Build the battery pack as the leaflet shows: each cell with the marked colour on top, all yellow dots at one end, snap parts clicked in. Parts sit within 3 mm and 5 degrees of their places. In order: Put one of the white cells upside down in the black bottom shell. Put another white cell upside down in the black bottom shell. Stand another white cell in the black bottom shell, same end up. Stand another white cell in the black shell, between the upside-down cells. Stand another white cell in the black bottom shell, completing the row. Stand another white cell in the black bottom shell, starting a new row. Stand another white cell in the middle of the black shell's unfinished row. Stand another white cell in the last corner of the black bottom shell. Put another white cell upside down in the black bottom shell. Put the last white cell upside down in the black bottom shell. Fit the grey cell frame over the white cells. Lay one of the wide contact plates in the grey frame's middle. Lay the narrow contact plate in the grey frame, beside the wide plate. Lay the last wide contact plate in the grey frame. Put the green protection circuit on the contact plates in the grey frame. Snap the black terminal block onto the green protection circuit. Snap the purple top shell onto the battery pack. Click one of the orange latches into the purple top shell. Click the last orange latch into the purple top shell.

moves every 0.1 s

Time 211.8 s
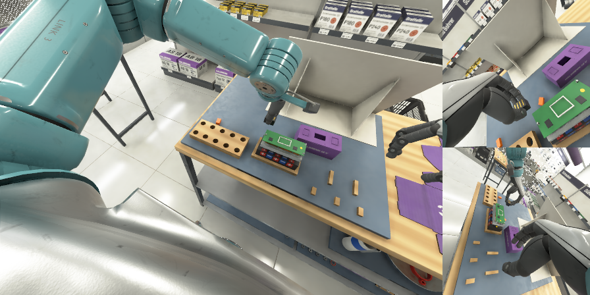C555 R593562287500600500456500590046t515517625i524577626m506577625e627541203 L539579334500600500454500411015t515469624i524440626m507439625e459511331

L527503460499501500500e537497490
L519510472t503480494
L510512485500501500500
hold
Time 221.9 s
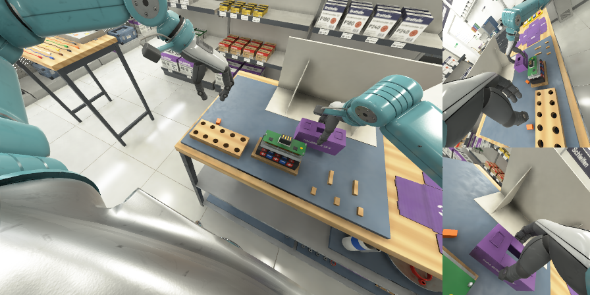C555 R578587331500600500543500590062t515504625i523581625m507581625e607555248 L494562340500600500401500489032t515477624i524429626m507429626e401518319

R475457493500501500500e494482515
R472458492500501500500e492481517
R470459491500502500500
R466467490499502500500
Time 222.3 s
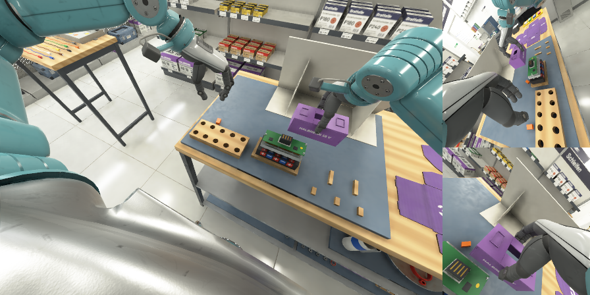C555 R567570328500600500545500589062t515504625i523581625m507581625e604548255 L494562340500600500401500489032t515477624i524429626m507429626e401518319

R459479488e484483519
R457494487499501501500e486481516
R459508487500502501500e488483513
R470518490e492489508
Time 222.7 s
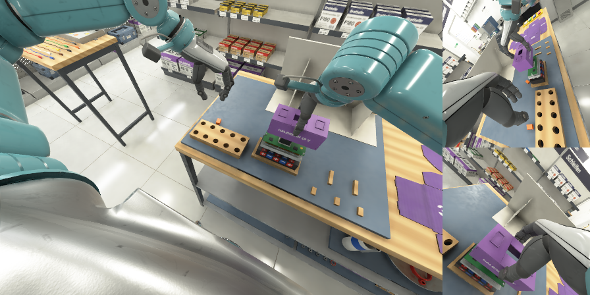C555 R551568323499600499547501588062t515504625i523581625m507581625e598541262 L494562340500600500401500489032t515477624i524429626m507429626e401518320

R486523496e498497502
R497519499499500500500e501503499
R500511500e501504499
R500503500
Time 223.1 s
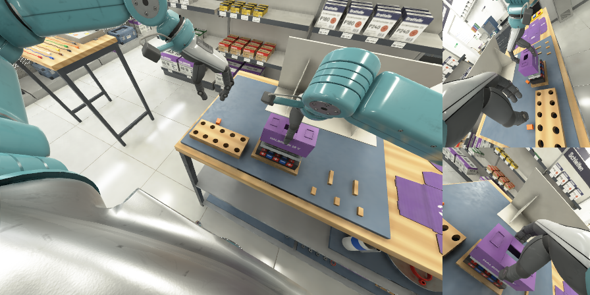C555 R548576322499600499547501588062t515504625i523581625m507581625e597541262 L494562340500600500401500489032t515477624i524429626m507429626e401518319

hold
hold
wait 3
R501499500t502534496i499483497m499484496
R502499501t502536495i499482497m499483496
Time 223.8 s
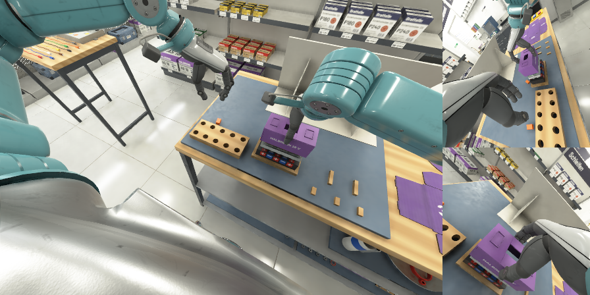C555 R548576322499600499547501588062t515504625i524581625m507581625e598541262 L494562340500600500401500489032t515477624i524429626m507429626e401518319

R502500501501501500500
R501501500t502536495
R500503500500500500500
R500504500
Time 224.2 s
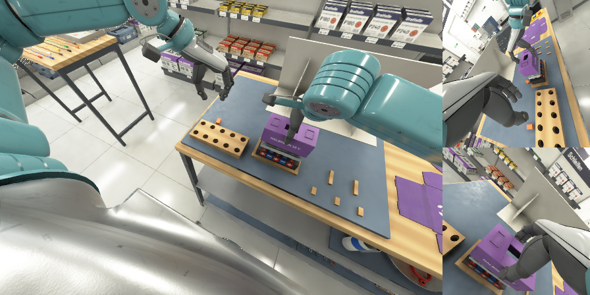C555 R548576322499600499548501588062t515504625i524581625m507581625e598541262 L494562340500600500401500489032t515477624i524429626m507429626e401518319

R500508500
R500513500
R500518500
R500520500
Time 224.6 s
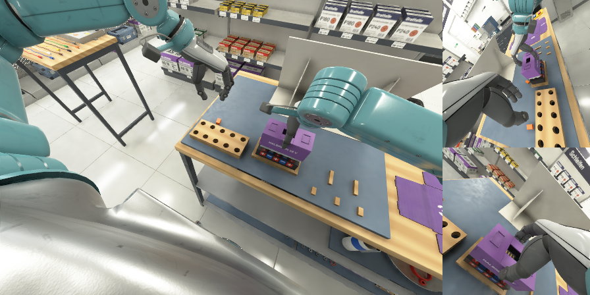C555 R548582322499600499548501588062t515504625i524581625m507581625e598544261 L494562340500600500401500489032t515477624i524429626m507429626e401518319

R500518500
R500516501
R500511501
R500507500
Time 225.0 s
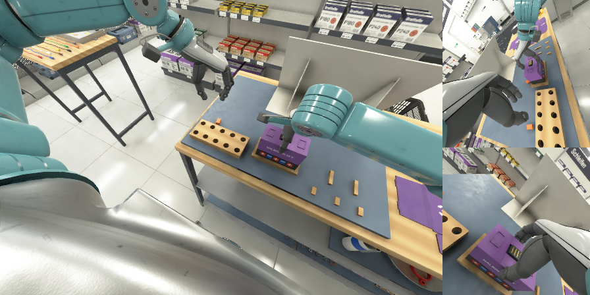C555 R548588322499600499548501588062t515504625i524580625m507581625e598548260 L494562340500600500401500489032t515477624i524429626m507429626e401518319

R500505500
R500507500
R500509500
R500511499
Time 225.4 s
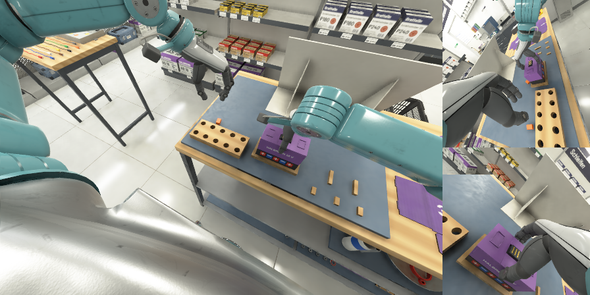C555 R548588323499600500548500588062t515503625i524580625m506580624e598548261 L494562340500600500401500489032t515477624i524429626m507429626e401518320

R500513499
R500514499
R500514499
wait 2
R500506499t501520500i499492500m500492499
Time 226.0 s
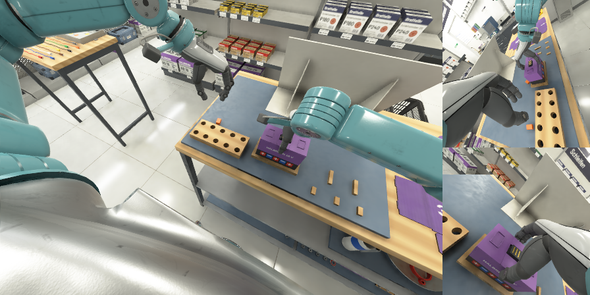C555 R548589323499600500548500588062t514503624i524579625m506580624e598549261 L494562340500600501401500489032t515477624i524429626m507429626e401518320

R500501499t500501500i500500501m500500501e501496500
R500500499t500499500i500501500m500501500
Rt500499500i500501500m500501500
R500500499t500499500i500502499m500502499
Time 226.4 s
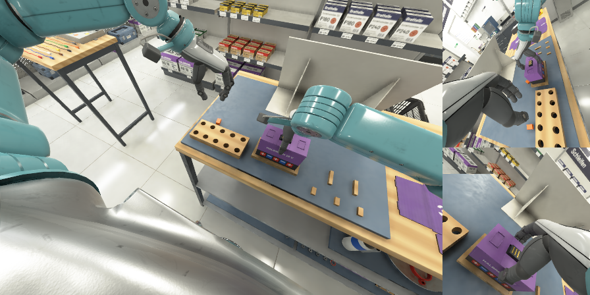C555 R548589323499600499548501588066t515501624i524582625m507582624e598548260 L494562340500600500401500489032t515477624i524429626m507429626e401518320

R500498499t500498500i500502500m500502500
R500490500t500493500i500513500m500513500
R500481500t500495500i500513500m500513501
R499474500t500498500i500509500m500509501
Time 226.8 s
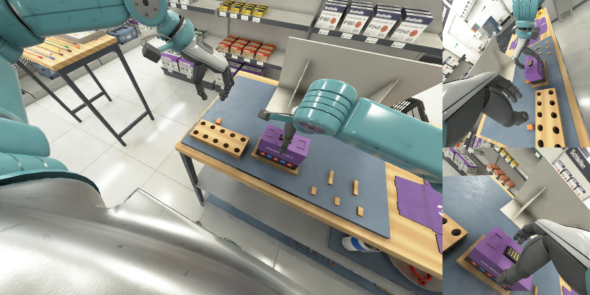C555 R548585322499600499548501588083t514495624i524593625m507593625e598546261 L494562340500600500401500489032t515477624i524429626m507429626e401518320

R500474500t501502500
R500483500t501503500
hold
hold
